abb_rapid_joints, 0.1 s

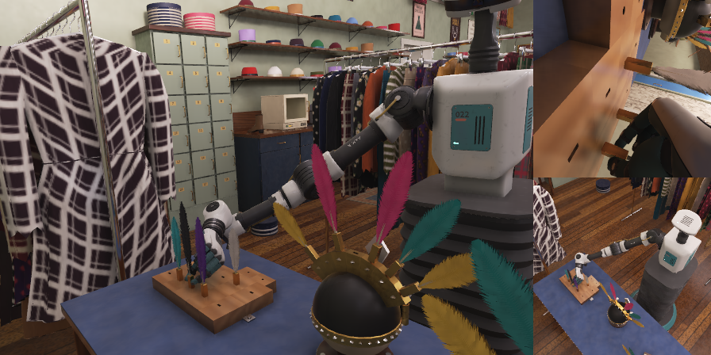R joints 30 42 25 -67 70 1, 551 -514 58, 86 -8 -50, 9 100 0, 3, tips 15 33 125, 16 59 126, 7 43 74, -10 40 66, -21 39 60. Torso joints 332. Base. Camera 1055 232 506, -72 -67 -21, -67 74 -5
MoveAbsJ [30.3,42.3,24.8,-67.2,69.9,1.2], vmax, fine, tool0;
g_MoveTo 3.0;
Set_thumb [15.1,32.9,124.7];
Set_index [15.7,58.6,125.8];
Set_middle [6.5,43.3,74.2];
Set_ring [-10.2,40.2,65.9];
Set_little [-21.4,39.2,59.6];
Set_torso [332.4];
Set_base [0.0,0.0,0.0];

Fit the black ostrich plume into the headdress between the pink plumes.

MoveAbsJ [28.9,43.1,27.8,-66.7,69.3,3.3], vmax, fine, tool0;
g_MoveTo 0.0;
Set_thumb [15.2,39.6,122.9];
Set_index [16.8,49.7,123.6];
Set_middle [6.5,43.2,71.2];
Set_ring [-10.2,40.2,63.2];
Set_little [-20.9,39.2,57.1];
Set_base [0.0,0.1,0.0];
